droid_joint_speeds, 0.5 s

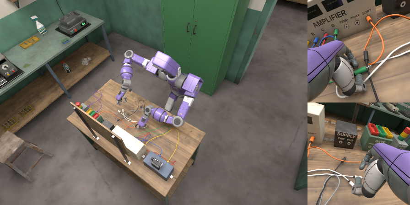R joints 85 97 -74 132 49 -52 82, 422 -351 945, 10 22 -97, 91 -42 0, 11, tips 17 28 106, 17 65 108, 7 44 74, -10 40 66. L joints 81 10 -87 99 16 -84 101, 468 -114 815, 3 -23 -97, -99 -13 0, 11, tips 17 -28 106, 18 -66 108, 7 -43 74, -10 -40 66. Torso joints 426. Base. Camera 1032 621 2427, -43 -40 -81, -59 80 -8

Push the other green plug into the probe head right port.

[0.00, 0.00, 0.00, 0.00, 0.00, 0.00, 0.00, 0.89, 0.000, 0.000, 0.000, 0.000, 0.000, 0.000, 0.000, 0.000, 0.000, 0.000, 0.000, 0.000, 0.00, 0.00, 0.00, 0.00, 0.00, 0.00, 0.00, 0.96, 0.000, -0.011, -0.001, 0.000, 0.010, 0.000, 0.000, 0.000, 0.000, 0.000, 0.000, 0.000, 0.000, 0.000, 0.000, 0.000]
